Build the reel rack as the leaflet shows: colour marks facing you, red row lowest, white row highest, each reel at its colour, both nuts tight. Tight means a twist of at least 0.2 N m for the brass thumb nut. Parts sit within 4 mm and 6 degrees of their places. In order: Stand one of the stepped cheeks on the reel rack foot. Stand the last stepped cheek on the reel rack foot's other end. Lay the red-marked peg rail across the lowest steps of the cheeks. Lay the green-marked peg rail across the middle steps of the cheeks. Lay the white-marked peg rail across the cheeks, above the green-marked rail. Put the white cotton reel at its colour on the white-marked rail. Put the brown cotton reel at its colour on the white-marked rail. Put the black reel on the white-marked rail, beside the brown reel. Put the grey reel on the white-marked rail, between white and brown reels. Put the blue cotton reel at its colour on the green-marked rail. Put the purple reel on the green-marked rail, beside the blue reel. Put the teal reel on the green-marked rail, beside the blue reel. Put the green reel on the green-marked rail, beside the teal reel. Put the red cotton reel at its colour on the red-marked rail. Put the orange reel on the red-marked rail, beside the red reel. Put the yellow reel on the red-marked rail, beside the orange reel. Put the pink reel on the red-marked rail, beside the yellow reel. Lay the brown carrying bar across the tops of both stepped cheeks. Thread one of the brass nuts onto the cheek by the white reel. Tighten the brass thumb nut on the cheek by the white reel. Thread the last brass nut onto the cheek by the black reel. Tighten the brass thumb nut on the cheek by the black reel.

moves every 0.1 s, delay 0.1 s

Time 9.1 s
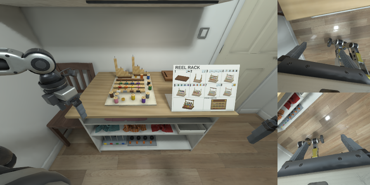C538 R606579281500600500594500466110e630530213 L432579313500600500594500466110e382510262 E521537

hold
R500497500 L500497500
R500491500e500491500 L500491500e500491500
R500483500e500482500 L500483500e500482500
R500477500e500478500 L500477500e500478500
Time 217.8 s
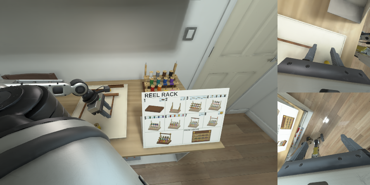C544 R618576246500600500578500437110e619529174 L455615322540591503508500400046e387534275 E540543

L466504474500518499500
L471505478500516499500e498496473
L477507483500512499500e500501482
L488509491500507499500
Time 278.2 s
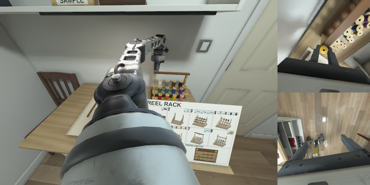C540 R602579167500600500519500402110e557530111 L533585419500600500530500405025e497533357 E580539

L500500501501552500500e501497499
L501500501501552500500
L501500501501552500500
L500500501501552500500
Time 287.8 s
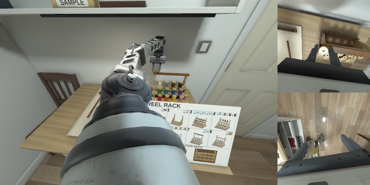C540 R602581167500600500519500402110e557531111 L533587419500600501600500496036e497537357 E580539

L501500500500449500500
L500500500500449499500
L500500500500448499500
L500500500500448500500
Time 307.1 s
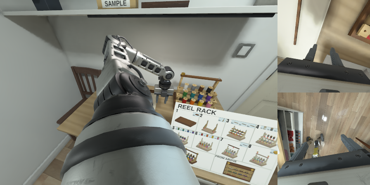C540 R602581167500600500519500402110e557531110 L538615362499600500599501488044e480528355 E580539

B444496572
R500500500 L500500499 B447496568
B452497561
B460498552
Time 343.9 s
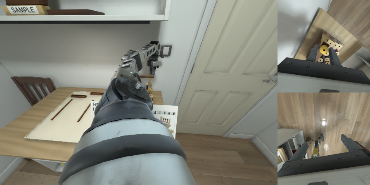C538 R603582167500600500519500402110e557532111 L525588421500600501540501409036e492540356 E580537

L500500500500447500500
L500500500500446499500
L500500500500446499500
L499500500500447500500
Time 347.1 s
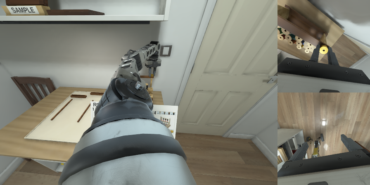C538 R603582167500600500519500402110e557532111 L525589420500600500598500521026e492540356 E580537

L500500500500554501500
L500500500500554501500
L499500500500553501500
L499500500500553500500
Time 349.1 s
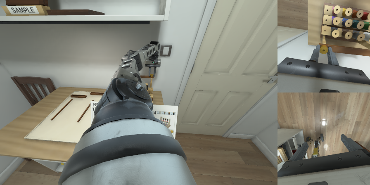C538 R603582167500600500519500402110e557532111 L525589420500600500401500514026e492540356 E580537

L500500500500455500500
L500500500500447500500
L500500500500447500500
L500500500500447500500
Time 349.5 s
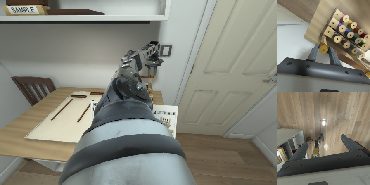C538 R603582167500600500519500402110e557532111 L525589421500600500407500462036e492540356 E580537

L500501500500447500500
L501500500500447500500
L501500500500447500500
L500500499500447500500
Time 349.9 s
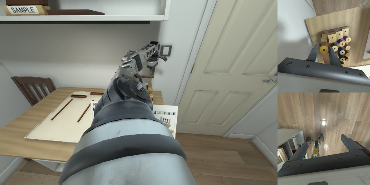C538 R603582167500600500519500402110e557532111 L526589421500600501472500404036e493541356 E580537

L499500499500447500500
L499500500500447500500
L500500500500447500500
L501500500500447499500
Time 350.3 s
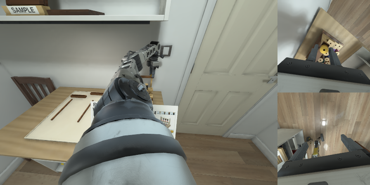C538 R603582167500600500519500402110e557532111 L525589421499600501541501409036e493541356 E580537

L500500500500447500500
L500500500500447500500
L501500500500447500500
L500500500500447500500e499497500
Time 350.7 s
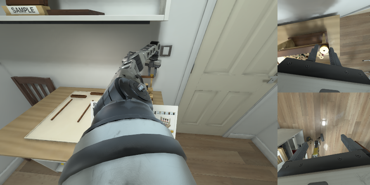C538 R603582167500600500519500402110e557532111 L525589420500600500594500466036e493541356 E580537

L500500500500447499500
L499500500500447499500
L500500500500447500500
L500500500500447500500
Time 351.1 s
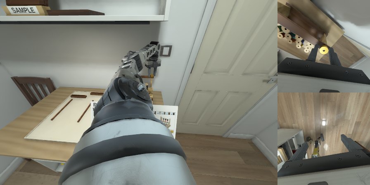C538 R603582167500600500519500402110e557532111 L525589420500600500590500544036e493541356 E580537

L500500500500447500500
L500500500500447500500
L501500500500447500500
L500500500500447500500
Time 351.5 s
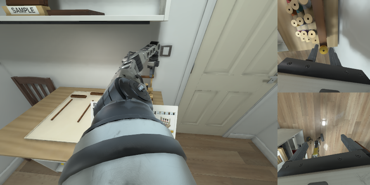C538 R603582167500600500519500402110e557532111 L525589420500600500531500595036e493541356 E580537

L500500500500447500500
L500500500500447500500
L500500500500450500500
L500500500500469500500
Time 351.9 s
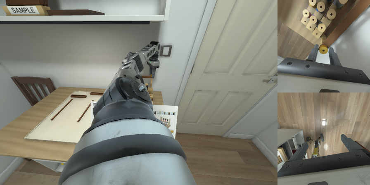C538 R603582167500600500519500402110e557532111 L525589420500600500453500588036e493542356 E580537

L500500500500489500500
hold
hold
L500500500500523500464
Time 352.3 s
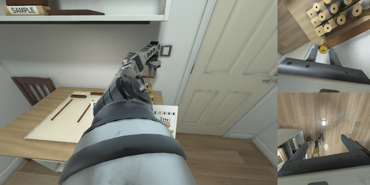C538 R603582167500600500519500402110e557532111 L525589420500600500430500572036e493542356 E580537

L500500500500545500500
L500500500500552500500
L500500500500553500500
L500500500500554500500
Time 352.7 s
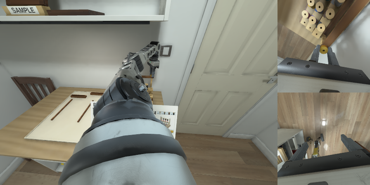C538 R603582167500600500519500402110e557532111 L525589420500600500476500597025e493542356 E580537

L499500500500553500500
L499500500500553500500
L500500500500553500500
L500500500500553500500e499496501
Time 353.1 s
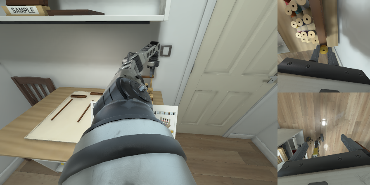C538 R603582167500600500519500402110e557532111 L525589420500600500553500585025e493542356 E580537

L500500500500553500500
L500500500500553500500
L500500500500553500500
L500500500500553500500
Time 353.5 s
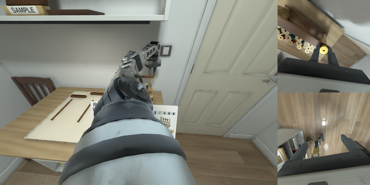C538 R603582167500600500519500402110e557532111 L525589420500600500598500521025e493541356 E580537

L499500500500553500500
L499500500500554500500
L499500500500554500500
L499500500500553500500
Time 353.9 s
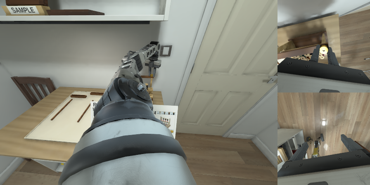C538 R603582167500600500519500402110e557532111 L525589420500600500583500444025e493541356 E580537

L499500500500553500500
L499500500500553500500
L499500500500553500500
L499500500500553500500
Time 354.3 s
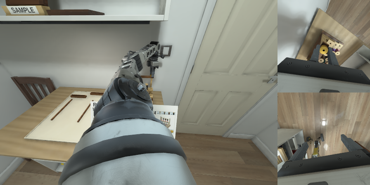C538 R603582167500600500519500402110e557532111 L525589420500600500517500401025e493541356 E580537

L499500500500554500500
L499500501500555500500
L500500500500555500500
L501500499501555500500
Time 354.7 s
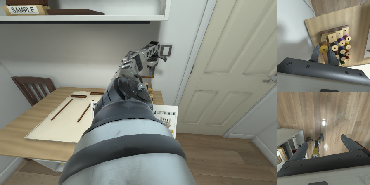C538 R603582167500600500519500402110e557532111 L525589421500600500442500419026e493541356 E580537

L501500499500555500500
L499500500500555501500
L499500500500550501500
L499500499500533500500
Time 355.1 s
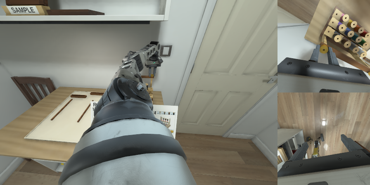C538 R603582167500600500519500402110e557532111 L525589421500600500401500485026e493541356 E580537

hold
hold
hold
L499500500500477501511
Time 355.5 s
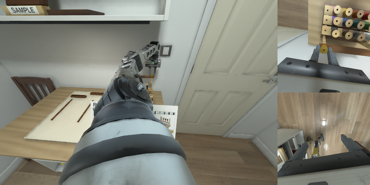C538 R603582167500600500519500402110e557532111 L526589420500600500401500514025e493541356 E580537

L499500500500454501500
L500500500500446500500e499496501
L500500500500445500500
L500500500500445500500
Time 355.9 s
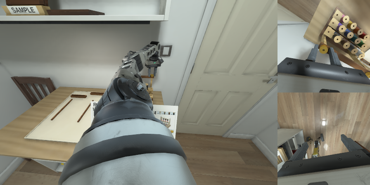C538 R603582167500600500519500402110e557532111 L525589420499600500408499461036e493540356 E580537

L500501500500445500500
L500500500500445500500
L500499500500449500500
L500500500500468500500
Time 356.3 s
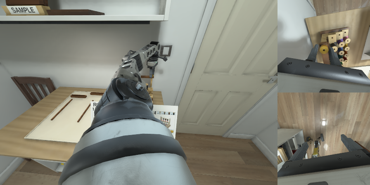C538 R603582167500600500519500402110e557532111 L525589420500600500467500406036e493540356 E580537

hold
hold
L500500500500500500500
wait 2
L500500500500520500464
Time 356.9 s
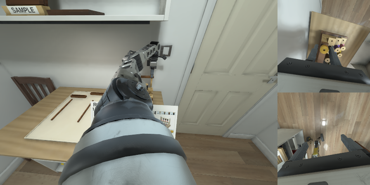C538 R603582167500600500519500402110e557532111 L525589421500600500495500400036e493540356 E580537

L500500500500539500500
L500500500500546500500
L500500500500547500500
L500500500500547500500
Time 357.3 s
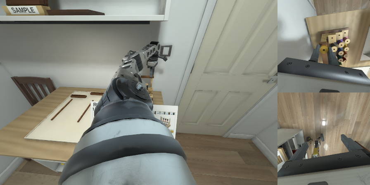C538 R603582167500600500519500402110e557532111 L525589421500600500451500413026e493540356 E580537

L500500500500543500500
L500500500500528500500
L500500499500511500500
hold
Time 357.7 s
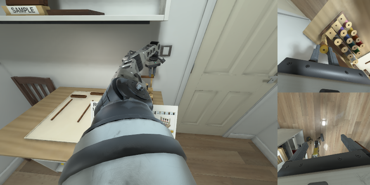C538 R603582167500600500519500402110e557532111 L525589421500600500411500454026e493540356 E580537

hold
L500500500500512500500
L500500500500522500500
L499500500500516500500
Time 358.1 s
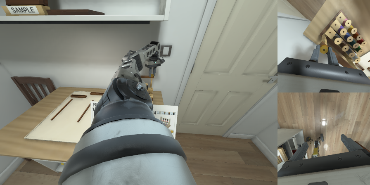C538 R603582167500600500519500402110e557532111 L526589421500600500408500461025e493540356 E580537

hold
hold
L499500500500501500516
hold
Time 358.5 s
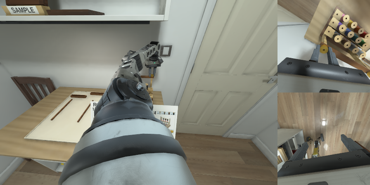C538 R603582167500600500519500402110e557532111 L525589421500600500404500473025e493540356 E580537

L500500500500501500500
hold
L500498500
L500489500
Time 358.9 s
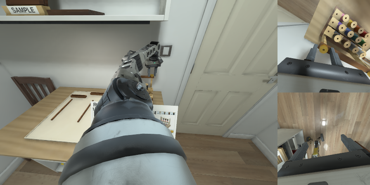C538 R603582167500600500519500402110e557532111 L525589421500600500403500474041e493540356 E580537

L500480499
L500480492
L499483485500500500539
L498486474
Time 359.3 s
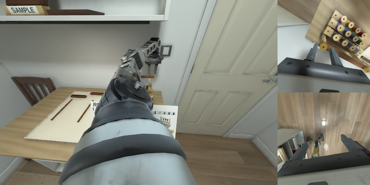C538 R603582167500600500519500402110e557532111 L525583419500600500403500474041e491539356 E580537

L498489464500500500500e456463492
L497490456
L497491456
L497492462
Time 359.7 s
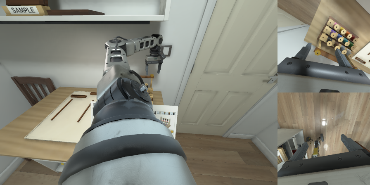C538 R603582167500600500519500402110e557532111 L525577405499600501403500475080e474525353 E580537

L498494471
L499496480
L500498488
L500499495499500500500
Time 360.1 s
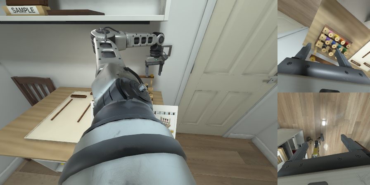C538 R603582167500600500519500402110e557532111 L524574391500600501403500474080e465517349 E580537

hold
L500500499
hold
L500500500
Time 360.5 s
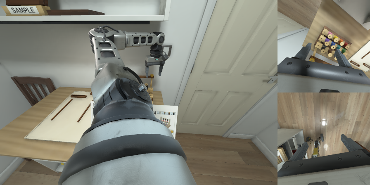C538 R603582167500600500519500402110e557532111 L524574390500600500403500474080e465517348 E580537

hold
hold
hold
hold
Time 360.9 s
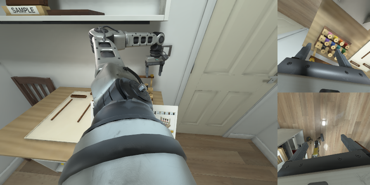C538 R603582167500600500519500402110e557532111 L524574391500600500403500474080e465517348 E580537

hold
hold
hold
hold
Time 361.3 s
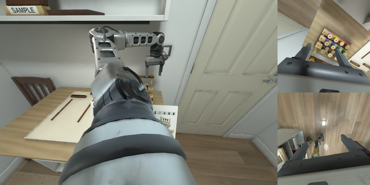C538 R603582167500600500519500402110e557532111 L524574391500600500403500474080e465517348 E580537

done
